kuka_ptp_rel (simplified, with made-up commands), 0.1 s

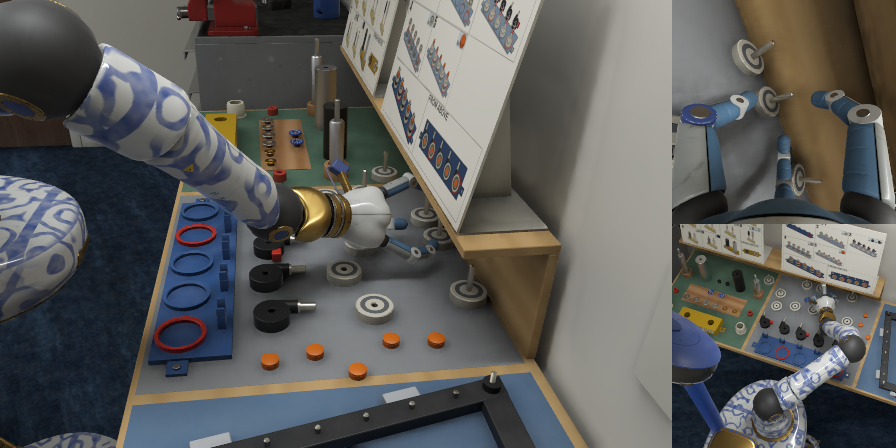R joints 44 69 46 104 -35 -33 31, 718 31 54, 87 38 -31, 49 -72 48, 69, tips 0 -42 146, 37 22 147, -36 21 146. Torso joints 503. Base. Camera 490 -719 479, 12 86 -49, 99 -13 1

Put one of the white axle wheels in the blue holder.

PTP_REL {A1 -1.02, A2 0.75, A3 -0.12, A4 -1.48, A5 0.21, A6 0.35, A7 -0.03}
GRIP(68.8)
